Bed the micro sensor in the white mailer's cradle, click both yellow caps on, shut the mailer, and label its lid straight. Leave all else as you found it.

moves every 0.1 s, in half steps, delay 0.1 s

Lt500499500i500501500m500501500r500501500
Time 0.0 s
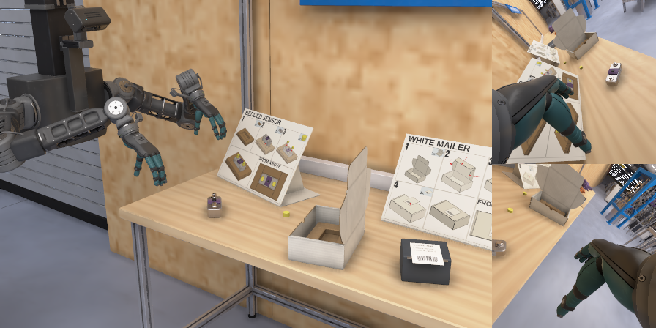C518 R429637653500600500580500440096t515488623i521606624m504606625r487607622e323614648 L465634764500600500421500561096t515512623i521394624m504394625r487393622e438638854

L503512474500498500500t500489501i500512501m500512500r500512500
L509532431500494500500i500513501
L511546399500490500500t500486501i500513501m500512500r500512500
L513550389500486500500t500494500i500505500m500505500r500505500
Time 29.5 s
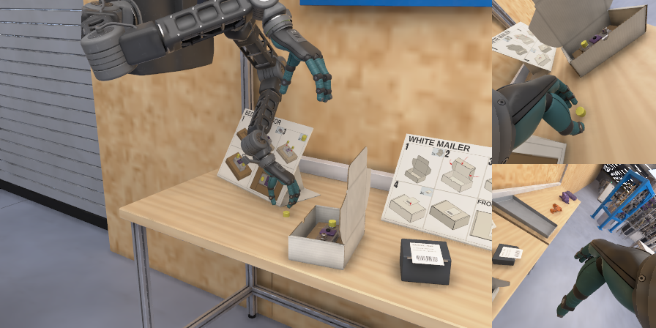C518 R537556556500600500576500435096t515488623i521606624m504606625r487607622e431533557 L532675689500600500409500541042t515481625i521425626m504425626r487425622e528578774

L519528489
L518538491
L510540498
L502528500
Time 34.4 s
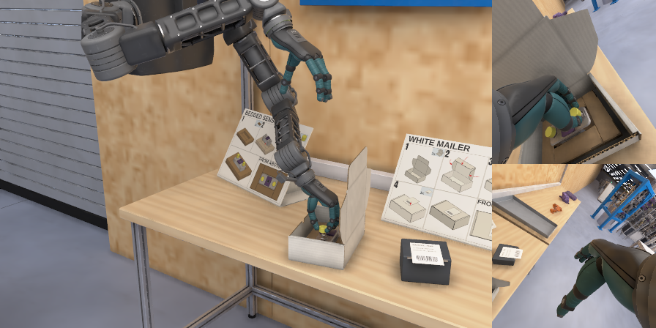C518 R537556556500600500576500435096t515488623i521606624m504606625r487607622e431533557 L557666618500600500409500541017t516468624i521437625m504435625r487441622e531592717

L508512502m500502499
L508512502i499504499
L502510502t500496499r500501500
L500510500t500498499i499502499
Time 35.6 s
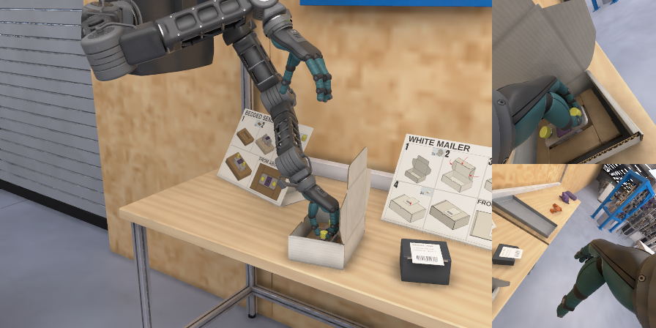C518 R537556556500600500576500435096t515488623i521606624m504606625r487607622e431533557 L558670618500600500409500541017t516468624i521437626m504436625r487442622e530592716

Lt500501500i500499500m500499500r500499500
L500500500t500503500i500496500m500496500r500496500
L500494500t500504500i500495500m500495500r500495500
L500482500m500497500
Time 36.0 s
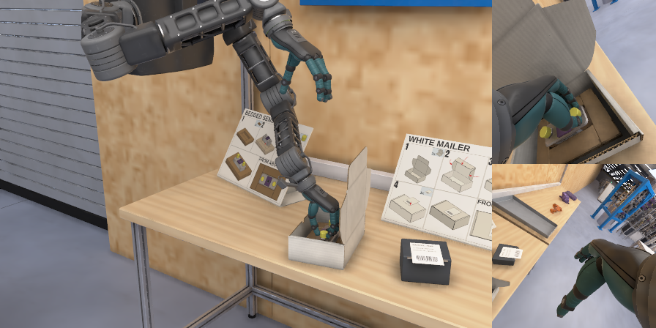C518 R537556556500600500576500435096t515488623i521606624m504606625r487607622e431533557 L558670618500600500409500541019t516469624i521436625m504434625r487441622e530592716

L502472500498500498500t500503500r500492500
L514474495496500490500t500502500
L524482493493500484500t500502500
L524496491495500488500
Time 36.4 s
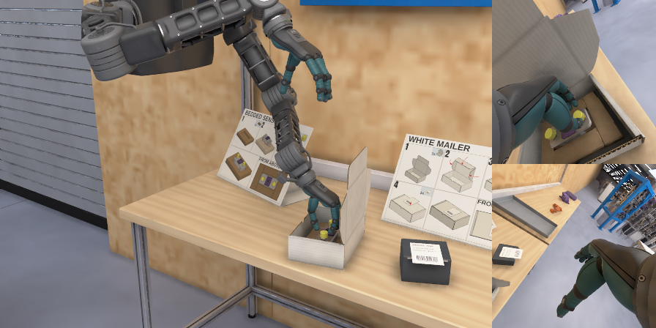C518 R537556556500600500576500435096t515488623i521606624m504606625r487607622e431533557 L559666618503600499409503541027t515473624i521432626m504431625r487433622e531592717

L516508495498500494500
L508514496
L502516498
L500518502
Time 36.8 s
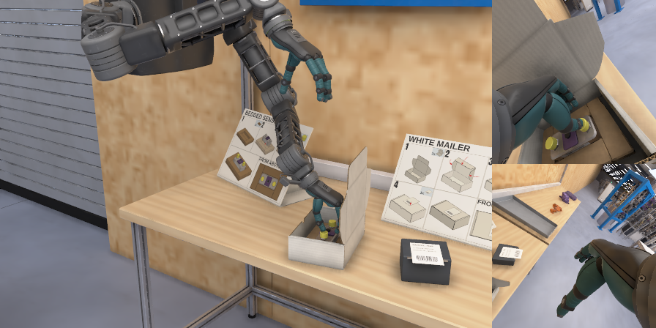C518 R537556556500600500576500435096t515488623i521606624m504606625r487607622e431533557 L563666616508600496409509541028t515474624i521432626m504431625r487431622e531592716

L500522504
L498522506
Lt502499501
L498522508t503498501
